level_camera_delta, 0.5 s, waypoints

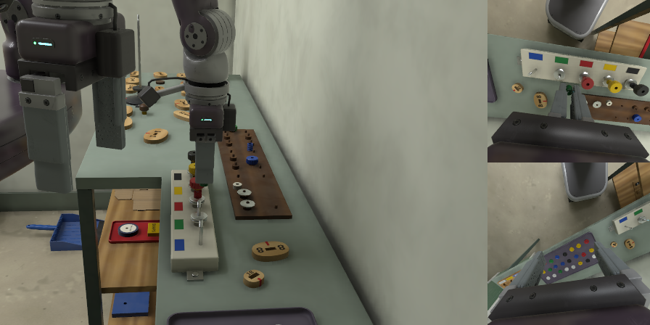R -136 178 422, 0 100 0, 20 0 98, 94. L -47 334 738, 0 100 1, -9 -1 100, 13. Base. Camera 442, 2 39 92, 100 -5 0

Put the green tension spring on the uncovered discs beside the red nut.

R500500501500500500500 L496512476499495500497 B500500500
